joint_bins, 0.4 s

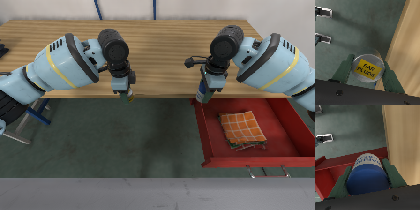R joints 99 36 -68 97 76 -101 -34, 530 -183 877, 0 1 -100, 100 2 0, 58. L joints 102 27 -74 94 76 -99 -27, 528 122 868, -1 0 -100, 100 0 -1, 52. Torso joints 384. Base. Head 0 55. Camera 195 1 1276, 57 0 -82, 0 -100 0

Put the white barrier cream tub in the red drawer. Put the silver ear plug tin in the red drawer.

128 128 128 129 128 128 128 127 128 128 128 129 128 128 128 110 128 117 72 128 128 128
